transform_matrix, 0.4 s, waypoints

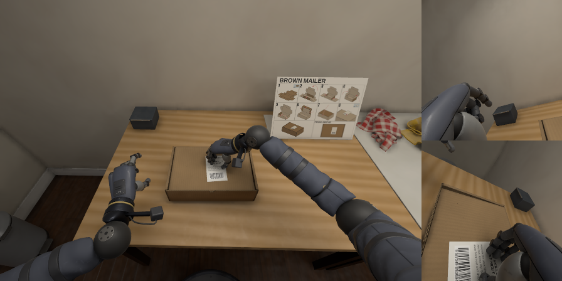R 529 -25 888, -2 7 -100, 48 88 5, 31, tips 14 24 124, 21 70 125, 4 70 125, -13 71 122, -27 73 109. L 445 219 982, 75 -7 -66, -64 -31 -70, 47, tips 15 -4 124, 15 -89 125, 6 -43 74, -10 -40 66, -21 -39 60. Base. Head 0 48. Camera 128 1 1469, 67 0 -74, 0 -100 0
right matrix: -0.878 0.478 -0.018 0.529 0.475 0.877 0.072 -0.025 0.050 0.054 -0.997 0.888; gripper: 0.031; thumb: 0.014 0.024 0.124; index: 0.021 0.070 0.125; middle: 0.004 0.070 0.125; ring: -0.013 0.071 0.122; little: -0.027 0.073 0.109
left matrix: 0.155 -0.643 0.750 0.445 -0.949 -0.308 -0.069 0.219 0.275 -0.701 -0.658 0.982; gripper: 0.047; thumb: 0.015 -0.004 0.124; index: 0.015 -0.089 0.125; middle: 0.006 -0.043 0.074; ring: -0.010 -0.040 0.066; little: -0.021 -0.039 0.060
base: 0.000 0.000 0.000
head: 0.004 0.838

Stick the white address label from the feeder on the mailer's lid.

right matrix: -0.878 0.477 -0.023 0.527 0.475 0.877 0.073 -0.025 0.055 0.054 -0.997 0.886; gripper: 0.032; thumb: 0.017 0.023 0.125; index: 0.021 0.071 0.126; ring: -0.013 0.070 0.122
left matrix: 0.158 -0.642 0.750 0.446 -0.949 -0.308 -0.063 0.217 0.272 -0.702 -0.658 0.982; gripper: 0.046; thumb: 0.015 -0.005 0.124; ring: -0.010 -0.040 0.065
base: 0.001 0.000 0.000
